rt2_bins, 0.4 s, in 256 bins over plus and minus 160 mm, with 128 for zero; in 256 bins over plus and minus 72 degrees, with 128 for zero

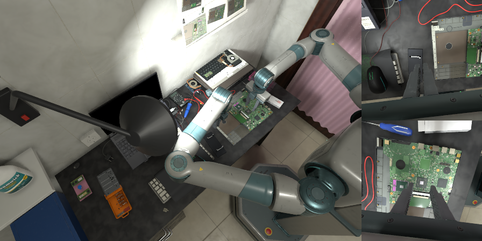R 508 -101 72, 0 0 -100, -100 3 0, 42. L 533 168 144, 0 0 -100, 0 -100 0, 8. Base. Camera 241 589 1131, 39 -27 -88, -64 -76 -5

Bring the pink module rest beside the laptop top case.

0 128 126 128 128 128 128 170 128 126 128 128 128 128 237 128 154 128
